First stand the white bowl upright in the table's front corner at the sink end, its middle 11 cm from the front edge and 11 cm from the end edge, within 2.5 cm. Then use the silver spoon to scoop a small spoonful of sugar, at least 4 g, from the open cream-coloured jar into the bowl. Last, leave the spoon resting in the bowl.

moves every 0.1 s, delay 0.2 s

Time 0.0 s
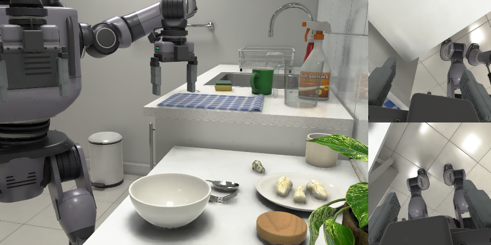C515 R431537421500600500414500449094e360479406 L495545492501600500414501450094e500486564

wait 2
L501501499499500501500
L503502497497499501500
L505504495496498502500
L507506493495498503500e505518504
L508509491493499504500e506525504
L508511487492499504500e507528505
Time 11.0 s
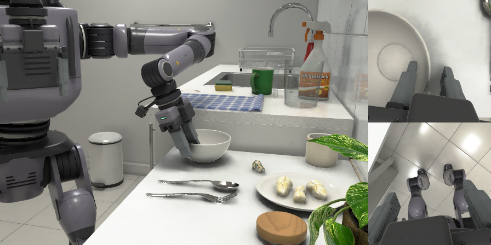C515 R431537421500600500414500449094e360479406 L507581473539592501452521415036e514514537

L498494500
L496487499
L492475497498499498500
L491467492496498496500
L494471483493497492500
L499483474490495489500
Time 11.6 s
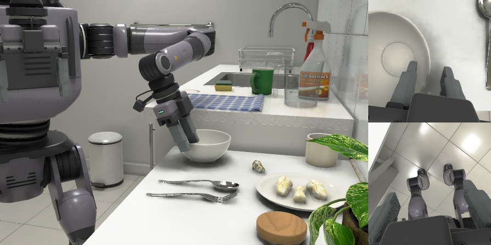C515 R431537421500600500414500449094e360479406 L506575473540592500453520414036e514513536

L501494470488495487500
L502503471488495486500e500503469
Re500501499 L503513471487495486500e498506467
L503521472487495487500
L502528474488496488500
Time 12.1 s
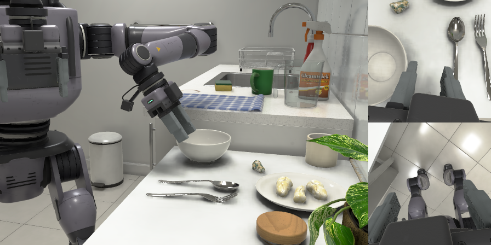C515 R431537421500600500414500449094e360479406 L504567461556583490462514409036e514511523

L501529478489496489500
L501524484492497492500
L500515490495499495500
L500507496
hold
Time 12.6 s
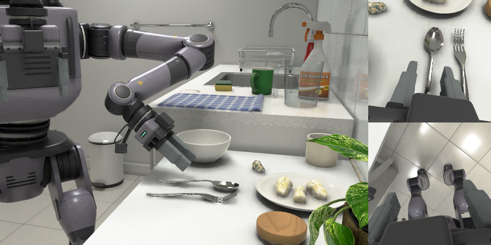C515 R431537421500600500414500449094e360479405 L506580448575564480473501404036e511521507

L500500500500500500500
hold
L500500500
L501502500
L501504500
L500508501
L500512501
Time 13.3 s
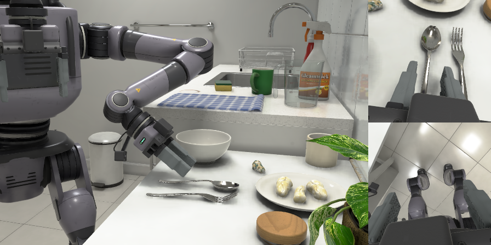C515 R431537421500600500414500449094e360479405 L506582446576562479473500404036e510522506

L500514501e498504496
L500513500
L500509500
L500507501
L500503500
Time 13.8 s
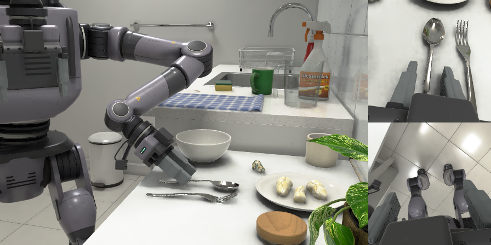C515 R431537421500600500414500449094e360479405 L506588447576561479473500404036e510524505

hold
hold
L500501500500500501464
hold
hold
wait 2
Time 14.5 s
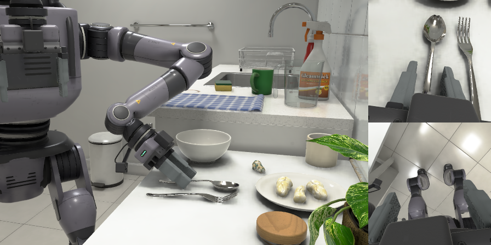C515 R431537421501600500414500449094e360479405 L506589447576562479473500404026e510525505

hold
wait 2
L500495500
L500487500
L501473500
L503462501500499501500e505480509
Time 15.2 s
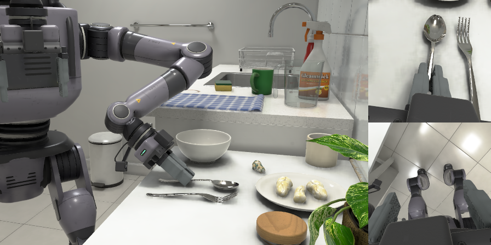C515 R431537421500600500414500449094e360479405 L506588447576562479473500404008e510525505

L509458504497496506500e508476521
L516462507494494510500e508479531
L522470509493492513500
L524477509492492514500
L525482510492492514500
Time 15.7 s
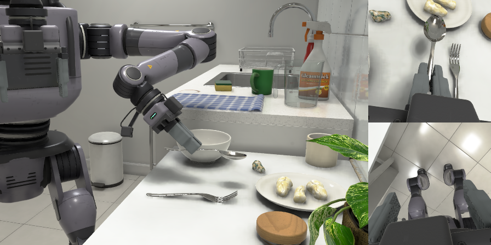C515 R431537421500600500414500449094e360479405 L511569449570569479480492402008e513515514

L526484511492491514500
L527485511492491514500
L528485511492492514500
L529484512492492514500
L530485513492492514500
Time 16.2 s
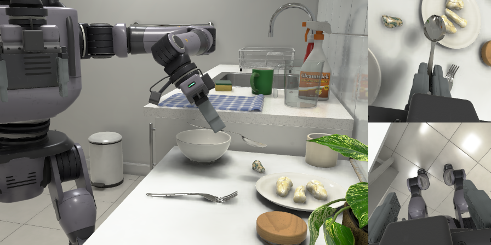C515 R431537421501600500414500449094e360479405 L525560455553582478500474403008e514512534

L531485513492491514500
L531485513492491514500
L531485514492492514500
L533486515492492514500
L534487516492491514500
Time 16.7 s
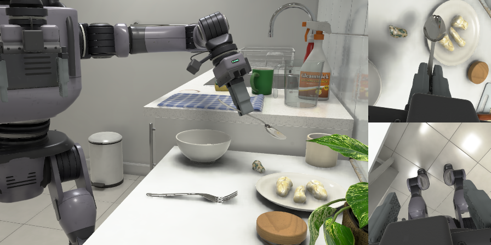C515 R431537421501600500414500449094e360479405 L539552461536589472520464409008e512511547

L534487516492491514500
L535489517492492514500
L536491518492492514500
L537495518493492514500e502496489
L537497519493492514500e504494483
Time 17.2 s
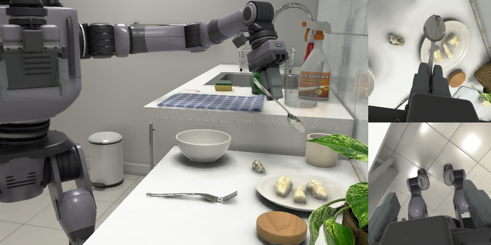C515 R431537421501600500414500449094e360479405 L559545471514591461546459422008e511511550

L537500519493492513500
L534503518494492511500
L526503514496494508500
L516502509497496504500
L508501505499498502500
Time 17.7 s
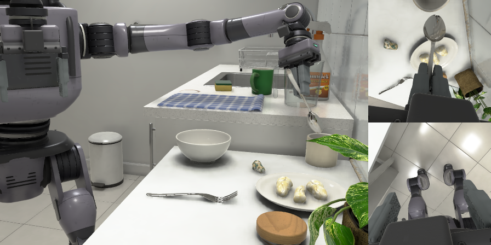C515 R431537421500600500414500449094e360479405 L576545479500587451564463433008e514509539

L503501502
hold
hold
L500502501
L501504501499500500500
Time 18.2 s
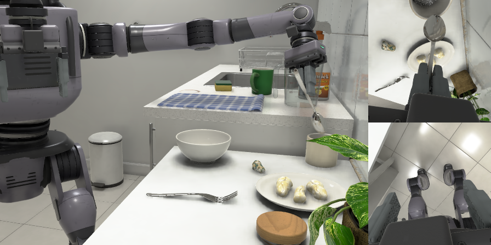C515 R431537421500600500414500449094e360479405 L580545482497586449568464436008e514508532

L502508501
L502513502
L503518502499500499500
L504521503
L505523503499500499500
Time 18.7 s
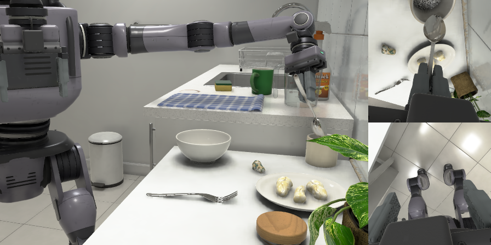C515 R431537421500600500414500449094e360479405 L581550483498585448568463437008e514510533

L505523502499500499500
L503521501
L500519500
L500514497504499499500
L500510494509497499500
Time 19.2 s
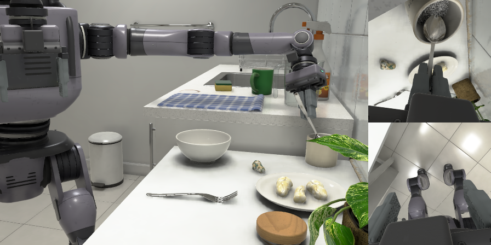C515 R431537421500600500414500449094e360479405 L583561484499585447568461438008e514515533

L500505490513496498500
L500503490515496498500
L502503491515496497500
L503505491515496495500
L504506493514496494500
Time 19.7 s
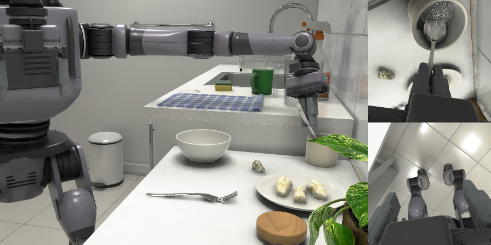C515 R431537421500600500414500449094e360479405 L583565480504593464570472435008e514514528

L504506496514497494500
L504506500513497494500
Re501500500 L503506502513498494500e498496489
L501505502513500495500
L499504501514502495500
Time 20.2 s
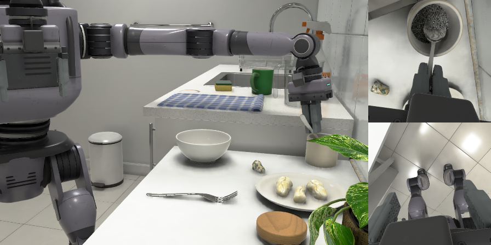C515 R431537421500600500414500449094e360479405 L585569478515598490572482433008e514513518

L497502499514504496500
L496499497514506497500
L495499496514506496500
L494500496513505495500
L494501496511503492500
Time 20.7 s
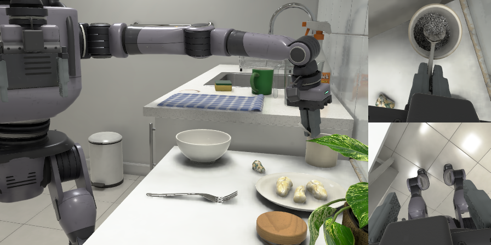C515 R431537421500600500414500449094e360479405 L584570477522597513566495425008e512512511

L494502495510502490500
L495502496510501488500
L495502496510500488500
L495501496509500488500
L495500496509500489500
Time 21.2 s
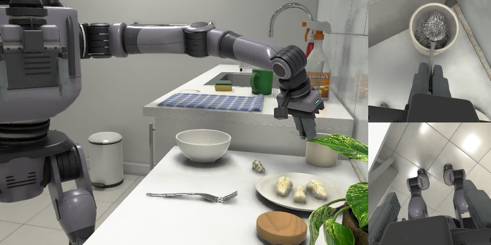C515 R431537421500600500414500449094e360479405 L581571475539587531563500422008e512511511

L495498496509500489500e497497490
L495497497509500489500
L497497497508500489500
L498499498508500489500
L499499499508500490500
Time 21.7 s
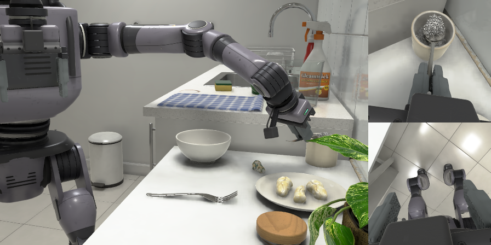C515 R431537421500600500414500449094e360479405 L578571473555570545563500422008e511511507

L499499499507500492500
L499499500504499495500
L499500500502500497500
L500500500501500498500
hold
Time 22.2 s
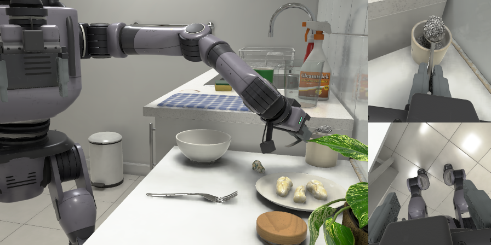C515 R431537421500600500414500449094e360479405 L577570472564557552563500423008e510513502

hold
hold
hold
hold
hold
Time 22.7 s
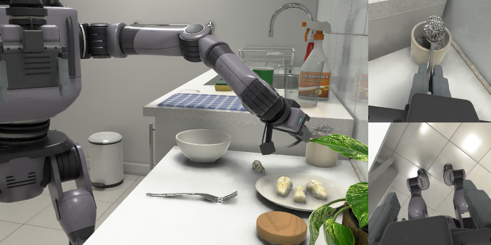C515 R431537421500600500414500449094e360479405 L577570472565556552563500422008e510513502

hold
L500498501
L500497501
L496496500
L490495500
L481496501
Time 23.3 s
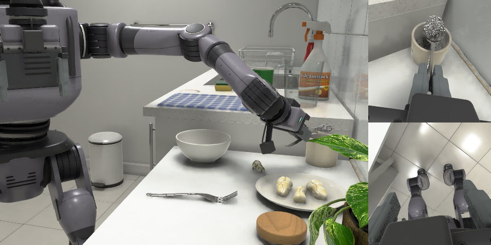C515 R431537421500600500414500449094e360479405 L577570473565556552563500422008e510513502

L473499502501500500500
L466501503
L462501503e502492510
L461501503500500500500e502494508
L461500502e501496505
